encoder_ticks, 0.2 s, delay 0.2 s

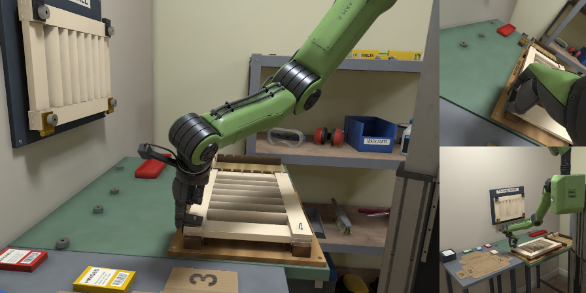R joints 10 29 66 -103 140, 346 -487 54, 6 -10 -99, -86 -50 0, 18, tips 16 24 124, 15 70 125, 7 44 63, -10 43 55. Torso joints 902. Base. Camera 853 -73 364, -82 -52 -23, -55 84 4
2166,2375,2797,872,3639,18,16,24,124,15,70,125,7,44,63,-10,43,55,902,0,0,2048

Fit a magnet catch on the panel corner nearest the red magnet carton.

2190,2372,2747,876,3619,3,18,42,119,18,52,120,7,44,63,-10,43,55,902,0,0,2048
